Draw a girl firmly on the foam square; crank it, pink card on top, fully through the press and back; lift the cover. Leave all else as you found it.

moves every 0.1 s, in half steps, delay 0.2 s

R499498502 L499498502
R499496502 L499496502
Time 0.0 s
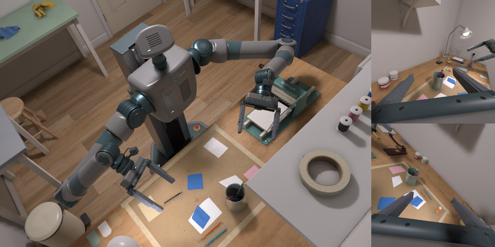C554 R437753346570561462479466408128e326766361 L526755403475525406406472518128e580766537

R499488502e500488500 L499488502e500490500
R498476504e500476500 L498476504e500478500
R498462504e500462500 L498462504e500464500
R498450504e498450499 L498450504e500454500
R499438502e498436499 L499438502e501444498
R501430503e498426499 L499430502e502438496
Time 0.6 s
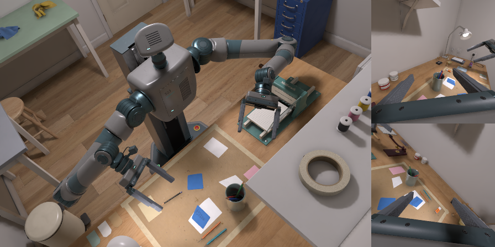C554 R437750346570561462479466408128e326763361 L526752403475525406406472518128e580763537

R501430503e498428499 L499432502e501438498
R499432502e498430499 L499432502e501438498
R499436502e500436500 L501436503e500440500
R499438502e500440500 L501438503e500440500
R498440504e500440500 L498440504e500442500
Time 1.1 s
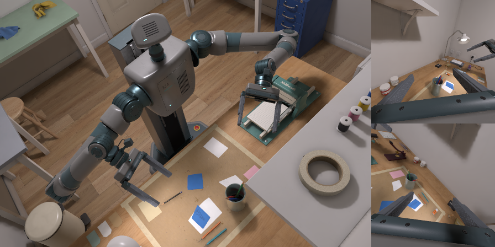C554 R437737346570561462479466408128e325750361 L526739403475525406406472518128e580751537

R498442504e500444500 L498444504e500444500
R498442504e500442500 L498442504e500446500
R499440502e500442500 L499442502e500444500
R501440503e500440500 L499440502e500442500
R501438503e500438500 L499438502e500440500
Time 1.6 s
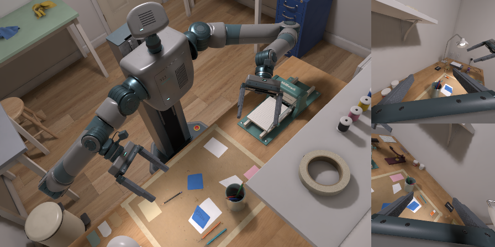C554 R437726346570561462479466408128e325738361 L526727403475525406406472518128e580739537

R498436504e500436500 L499436502e500440500
R498436504e500436500 L500438504e500440500
R498438504e500440500 L500440504e500442500
R499440502e500440500 L500440504e500442500
R499442502e500442500 L499442502e500444500
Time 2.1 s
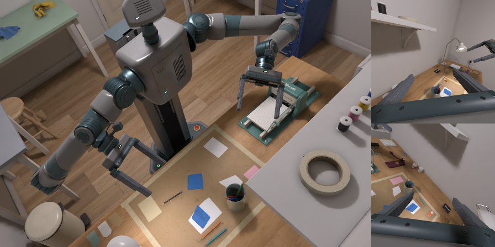C554 R437713346570561462479466408128e325726361 L526715403475525406406472518128e580727537

R499444502e500444500 L499444502e500444500
R498450504e502452501 L499450502e500450500
R498460504e502462501 L498460504e499458502
R500472504e501474503 L498474504e499472502
hold
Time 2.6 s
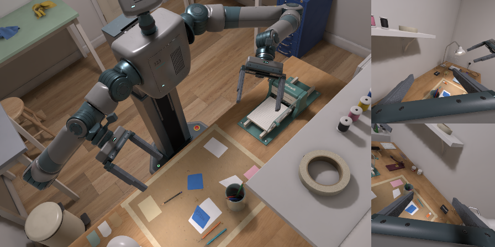C554 R437702346570561462479466408128e325715361 L526703403475525406406472518128e580715537

hold
hold
hold
E501500
E516503
E544508
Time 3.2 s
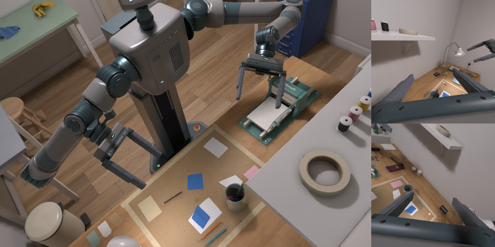C554 R437699346570561462479466408128e326712361 L526701403475525406406472518128e580712537

E577513
R499498502 E606518
E620521
E618521
E597517
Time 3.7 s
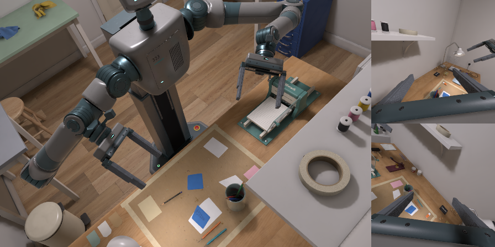C554 R437699346570561462479466408128e326712361 L526700403475525406406472518128e580712537

E564511
hold
hold
hold
hold
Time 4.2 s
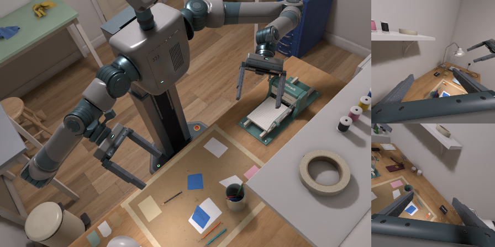C554 R437699346570561462479466408128e326712361 L526700403475525406406472518128e580712537

hold
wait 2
B498496501
B493489502
L496496502 B488479504
B483470506
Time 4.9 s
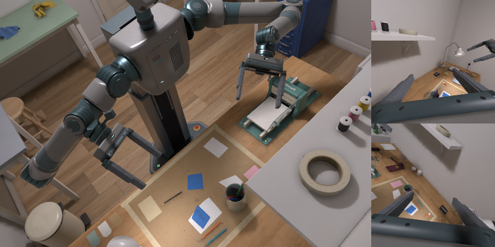C554 R437699346570561462479466408128e325712361 L526700403475525406406472518128e579711537

B478462508
B473455510
B470450511
B469446511
B468443512
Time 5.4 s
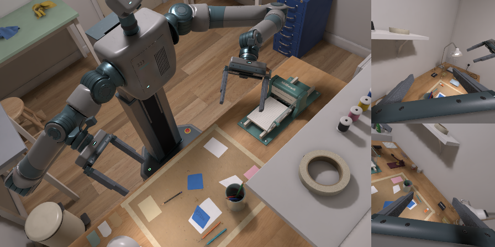C554 R421699341570561463481466408128e310712353 L509700400477525406405472515128e559711536

B467441512
B466442512
B468445511
B470449511
B473454510
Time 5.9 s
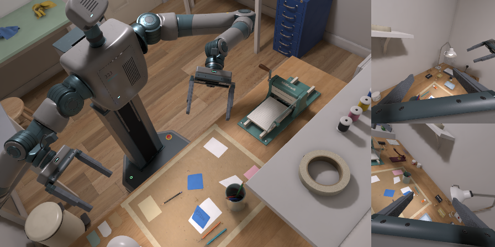C554 R394699331572561467485466407128e282712338 L479700394482525405405472511128e523711532

B477461508
B482469506
B487477505
B492486503
hold
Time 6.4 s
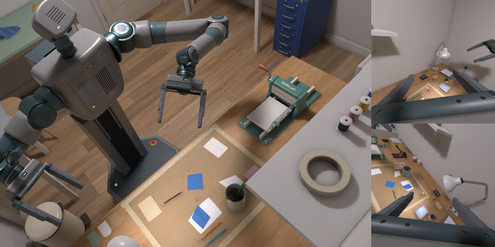C554 R373699322573561469489466407128e262711326 L456700388485525404404472508128e496711528

hold
B500500500
R499498503
R494502500502500499500
R497508499504500499500
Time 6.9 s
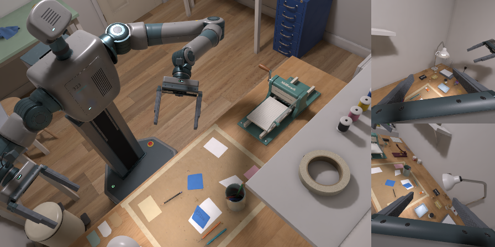C554 R372699321573561469489466407128e259711324 L454700388486525404404472507128e492711527

R504514501506500500500e506512498
R511520501509500501500e511516496
R515526500513498502500e515520495
R516532499515498502500e520526496
R519540500518498503500e523532495
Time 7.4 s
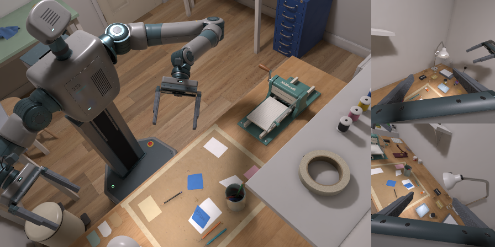C554 R372701321573562471489469405128e259714324 L453700387485525404404472507128e492711526

R524546503520498502500e532536494
R531552505522496504500e536540493
R538560509525494505500e541544491
R544564513527494506500e547544489
R550570520527492506500e551546490
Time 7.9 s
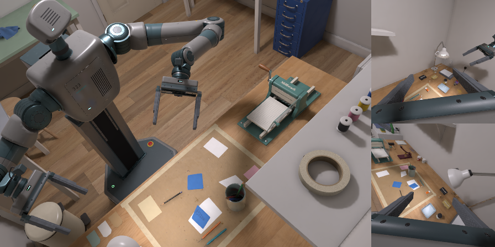C554 R376710320573566481491481402128e264721323 L453700387485525404404472507128e492711526

R556572526528490508500e562548489
R561576535528488510500e570550489
R568578542529486512500e580550487
R573580551527484512500e584544488
R577580559526482515500e593542488
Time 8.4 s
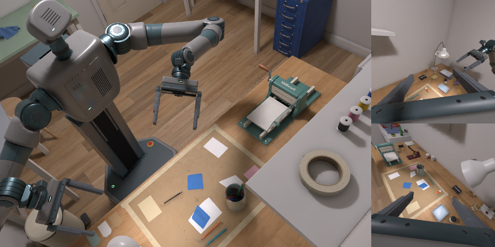C554 R387724324569572499498501400128e275730321 L453700387486525404404472507128e492711526

R580578569524480516500e597538488
R581578577522478518500e604534490
R581576584519478519500e608528491
R579574590517476520500e613522494
R574572594514474523500e615514493
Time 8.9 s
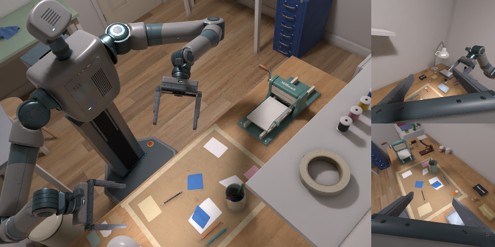C554 R402741336560577521509519402128e293738319 L453700387486525404404472507128e492711526

R569570598510474524500e616506495
R562568598506474525500e616498497
R555566596501474525500e615492499
R548562592500472525500e614486502
R542560585495472525500e612480502
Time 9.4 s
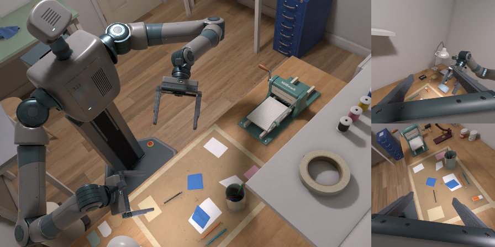C554 R418756354541583538522531408128e316741317 L453700387486525404404472507128e492711527

R533558578493474525500e609474506
R526558569489476524500e603470507
R519554561487478525500e597466509
R514550550484480524500e592464511
R509546541484482522500e586462513
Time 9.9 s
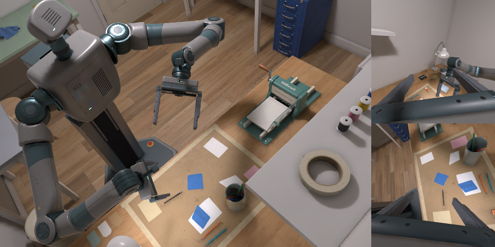C554 R426769371517590541533534412128e338737318 L454700387485525404404472507128e492711527

R506544532481482521500e579462513
R503540524481484519500e571462513
R500534515482486516500e565464513
R499530509482488516500e556464512
R495526504483490514500e550468512
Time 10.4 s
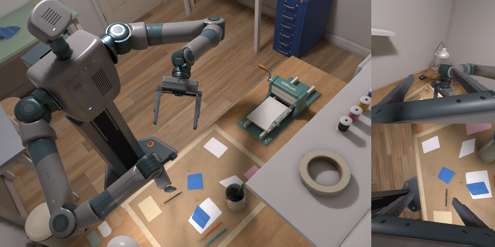C554 R429779380498595531540529413128e356730321 L454700388485525404404472507128e492711527

R496522501485492511500e542474512
R496516499488492508500e535476510
R497512497490494507500e528480508
R497508497e521486508
R497504497495498504500
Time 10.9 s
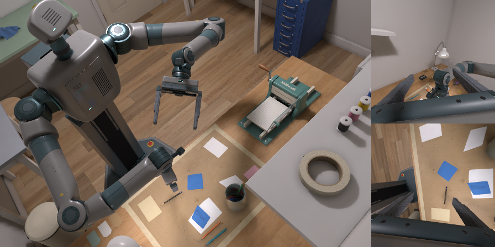C554 R429785381487597520544523413128e365723323 L454700388485525404404472507128e492711527

hold
hold
hold
hold
hold
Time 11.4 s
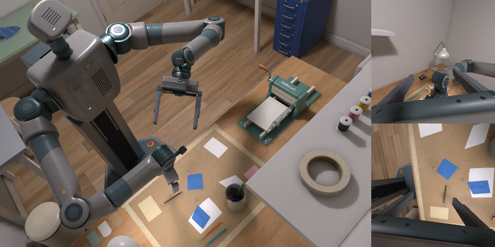C554 R428786380484597516545522413128e368721324 L454700388485525404404472507128e492711527

R496498501
hold
hold
R496498501
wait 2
R496500495496500501460 L497522503501498497460
R494502489494498500460 L497548505505498494460
R495506483490496501460 L497584511508498491460
R493508479490496501460 L498608513509496489464e485548519
R492510475486496502460 L497630518511496488500e480556523
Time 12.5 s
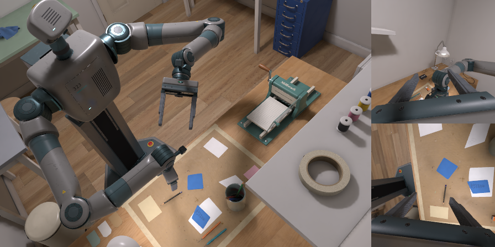C554 R428786380484598514545520413092e368721324 L454703388486526404404473507088e492713527

R491514471484496501476 L497640518513496488500e478560524
R490518468482494502500 L498646520515496487500e476564522
R491524465482494502500 L498646520514496485500e472564519
R489530464482494502500 L498648520514496485500e471564520
R489534466482494502500 L498646520514496485500e469562516
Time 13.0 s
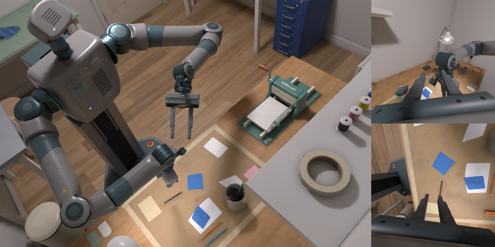C554 R427789375482598504548512413029e368720324 L454728391491534406402480502052e488724532

R488538468484494501500 L496648520515496487500e469562514
R490542474486496502500 L496646520515496487500e468560512
R491542480490498501500 L496646520515496487500e464564511
R491540484492498500500 L498646520515496487500e451580511
R493536490 L498648515515498487500e434600510
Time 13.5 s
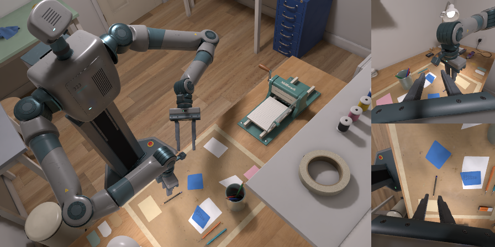C554 R425796368481598492551503414029e369721324 L454759395497544410401490498052e481737536

R493534492 L499646509513498488500e419612509
R494530495 L498640501510498491500e413612502
R495526497 L498632492506498494500e415602497
R496522499 L498608488e426584492
R496516499 L498584488
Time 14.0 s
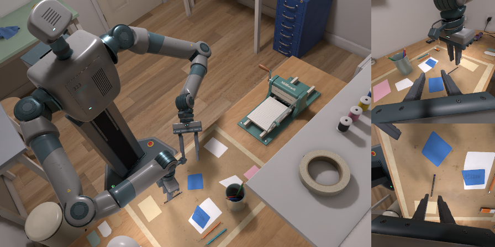C554 R424804366481597489552500414029e368725325 L454788397502552414400498497052e468756538

R496510499 L500550492
L499526496
L497510499
R498500501 L497502499
hold
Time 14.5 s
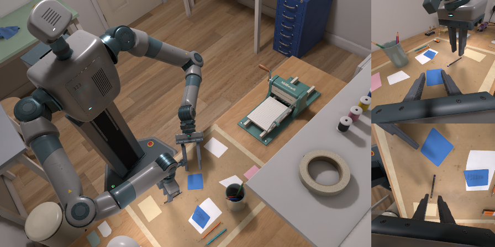C554 R424808365481597489552500414029e368727326 L454805395503553415400500496052e458767537

hold
hold
hold
L496496501
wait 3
R494514500500500500496 L497516497e486514494
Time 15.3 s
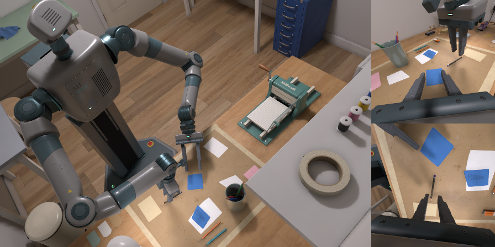C554 R424808365481597488552500414029e368727326 L454805395503553415400500496052e458768537

R489532499 L494534494e470528493
R485546500 L493548492e465534490
R485550500 L493550492e463534491
R488544502 L494546495e466530492
R492536500 L497536497e471524494
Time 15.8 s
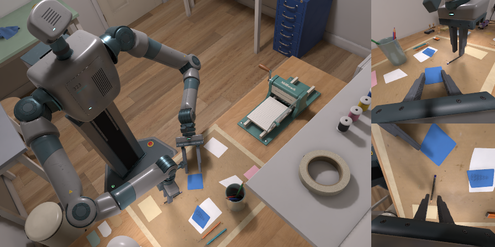C554 R422813365481597489552500414025e367729326 L453811394503553415400500496052e454771536

L497522499
R496510501500500500474
hold
hold
hold
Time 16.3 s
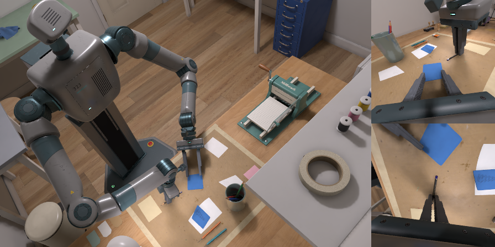C554 R421819365481597488552500414006e366732327 L453816393503553415400500496052e449775535

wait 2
R498480501
R501456502501500497500
R511430507509498489500
R521420514519496479500
R537436524530494468500
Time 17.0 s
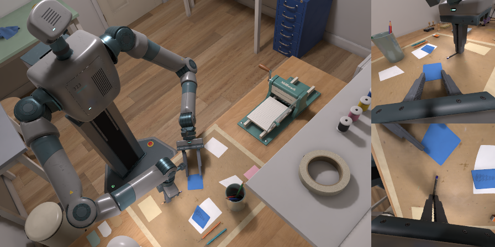C554 R421815365481598489552500414006e366731327 L453816393504552415400500496052e449776535

R547460529539492458500
R553478536543490451500
R558484536544490446500
R558484536543490444500
R558484536543490443500
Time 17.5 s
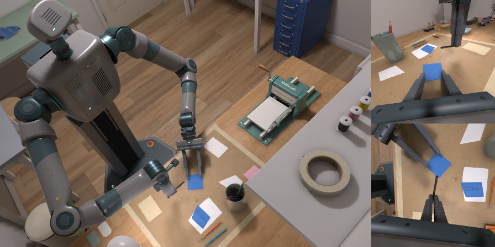C554 R430805371506599511557506418006e355729320 L453816393504552415400500496052e449776535

R557482534542490441500 L499502503
R557480534542492441500
R556478533542492439500e428552510
R554478531540494439500
R554476531539494437500
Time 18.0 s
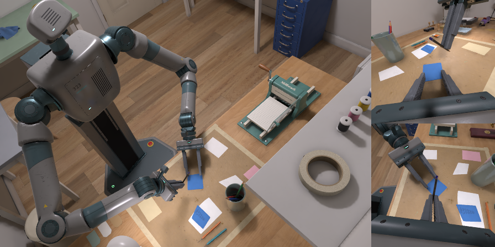C554 R441802378539582541565506424006e338737318 L453816393504553415400500496052e449776535

R553480527537496438500
R550494524534498443500
R542514520529500451500
R527534512520502464500
R514544506
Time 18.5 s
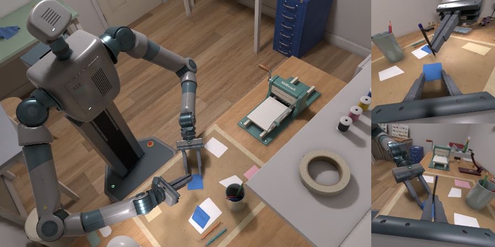C554 R452799385564547561570499428006e328751324 L453816393504553415400500496052e449776535

R505536503
R501522502
hold
hold
hold
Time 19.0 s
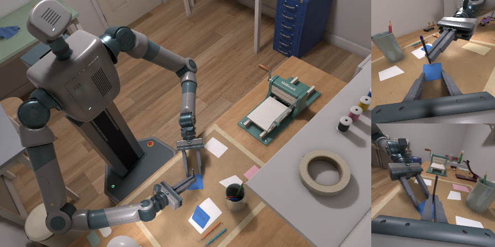C554 R455805386569535563569495427006e325764335 L453816393504553415400500496052e449776535

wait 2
R500506500
R500514500
R501518502
R499516503
hold
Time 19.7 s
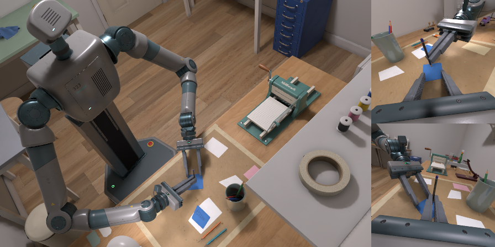C554 R455807385569535563569495427006e325765335 L453816393504553415400500496052e449776535

hold
hold
R494502500
R489502499
R486502496
R487502492
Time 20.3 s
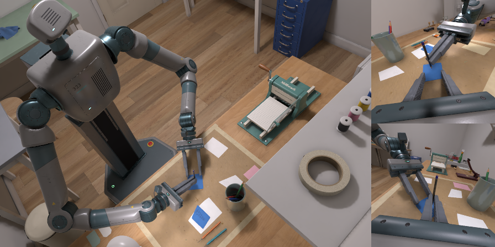C554 R455809386569535563569495427006e325766336 L453816393504553415400500496052e449776535

R488502489
R490502488
R494502487
R498502486
R502502485
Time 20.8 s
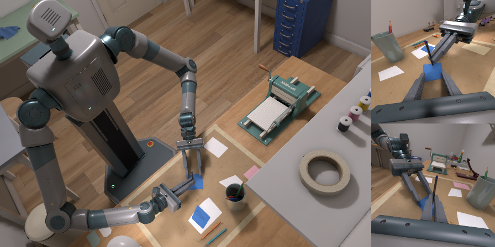C554 R453809384569535563569495427006e323766336 L453816393504553415400500496052e449776535

R505502488
R508502491
R511502494
R513502496
R513502500
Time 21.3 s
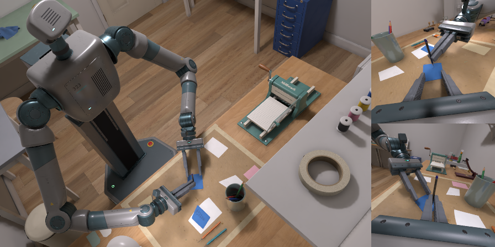C554 R453809382569535563569495427006e324766336 L453816393504553415400500496052e449776535

R512502505
R511502507
R507502510
R504502511
R500502515
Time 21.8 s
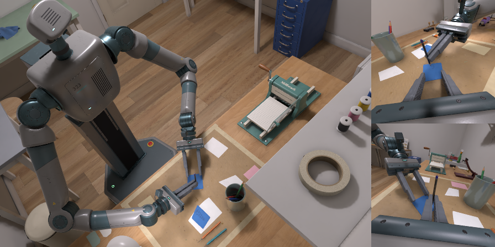C554 R456809382569535563569495427006e327766337 L453816393504553415400500496052e449776535

R496502514
R493502513
R489502512
R486502509
R485502507
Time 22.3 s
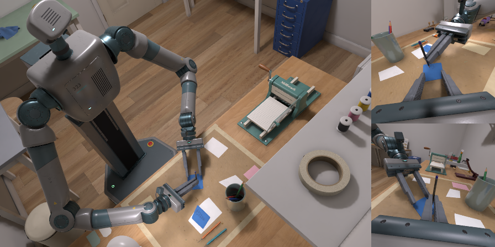C554 R457809384569535563569495427006e327767337 L453816393503553415400500496052e449776535

R489502504
hold
R500502506
R506502513
R509502520
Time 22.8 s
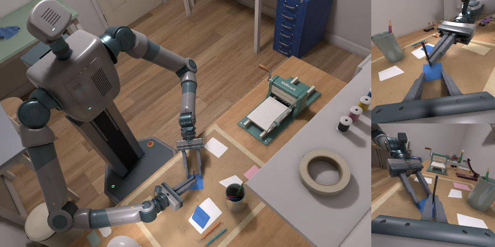C554 R455809386569535563569495427006e325767337 L453816393503553415400500496052e449776535

R511502522
R511502522
R510502520
R507502515
hold
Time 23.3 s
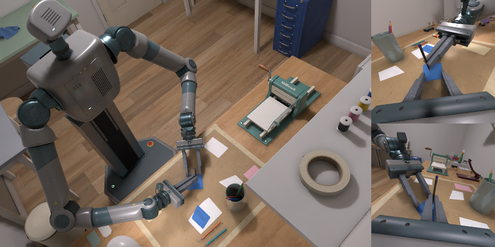C554 R457809389569535563569495427006e327767338 L453816393503553415400500496052e449776535

R493502504
R485502500
R479502500
R479502500
R479502498
